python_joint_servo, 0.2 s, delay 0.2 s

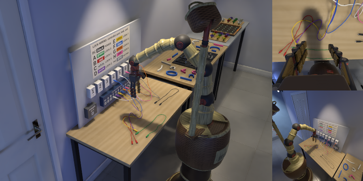R joints -21 9 27 91 0 57 5, 532 198 251, -7 -2 -100, 28 -96 0, 64. Torso joints 239. Base. Camera -832 1452 1453, 62 -57 -54, -67 -74 1
arm.servo_j([-0.371, 0.155, 0.480, 1.584, 0.009, 0.995, 0.086])
arm.gripper.move(0.064)
torso.move(0.239)
base.move(0.000, 0.000, 0.000)

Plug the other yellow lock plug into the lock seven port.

arm.servo_j([-0.532, 0.133, 0.544, 1.675, 0.052, 0.910, 0.225])
arm.gripper.move(0.122)
